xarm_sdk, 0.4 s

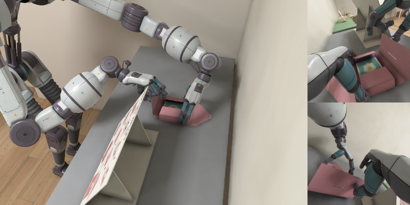R 709 -49 117, 57 -12 -81, 79 -16 58, 39, tips 22 17 145, 22 99 146, 8 54 93. L 821 11 29, -34 1 -94, -7 100 3, 119, tips 22 15 149, 29 -142 145, 5 -131 154. Base. Camera 956 -832 886, -23 68 -69, 95 30 -2
right.set_servo_cartesian([708.5, -49.2, 116.5, 144.2, -0.1, 78.3])
right.set_gripper_position(277)
right.move_thumb(21.9, 17.4, 144.7)
right.move_index(22.0, 99.0, 146.3)
right.move_middle(8.5, 54.3, 93.1)
left.set_servo_cartesian([820.7, 10.9, 29.1, 178.1, -19.6, -175.6])
left.set_gripper_position(850)
left.move_thumb(21.6, 14.8, 149.4)
left.move_index(29.4, -141.6, 144.9)
left.move_middle(5.3, -131.4, 154.4)
base.move(0.0, 0.0, 0.0)

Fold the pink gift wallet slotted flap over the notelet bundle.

right.set_servo_cartesian([694.9, -50.2, 116.0, 144.2, 0.3, 75.2])
right.set_gripper_position(284)
right.move_thumb(21.9, 16.4, 144.7)
right.move_index(21.6, 98.9, 146.2)
right.move_middle(8.5, 54.3, 93.4)
left.set_servo_cartesian([804.6, 5.6, 29.8, 178.2, -19.5, -178.4])
left.set_gripper_position(830)
left.move_thumb(20.6, 11.0, 150.0)
left.move_index(29.6, -139.7, 145.6)
left.move_middle(5.6, -123.9, 155.3)
base.move(0.1, -0.1, 0.0)
